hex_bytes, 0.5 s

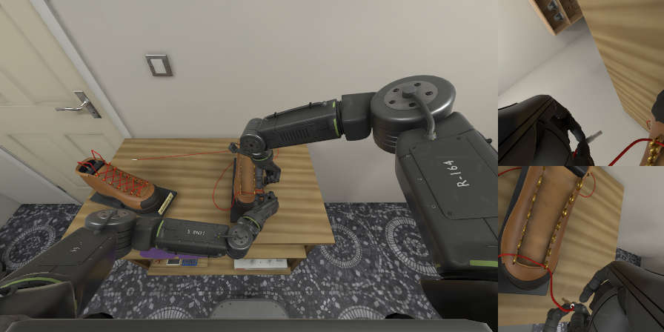R 46 508 329, -9 82 -57, 56 51 65, 6, tips 14 26 90, 15 53 92, 6 36 62, -8 34 56, -18 33 50. L 54 538 330, -8 17 98, -100 -7 -7, 0, tips 15 -31 90, 16 -45 92, 6 -37 54, -8 -35 48, -18 -35 44. Base. Head 0 50. Camera 715, 0 77 64, 100 0 0

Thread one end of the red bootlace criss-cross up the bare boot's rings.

7E184571B73787E73DEC58008008008008008008008008008008008008008008008B29FB7BC7039EF617FF1800800800800800800800800800800800800800800800800800800800800
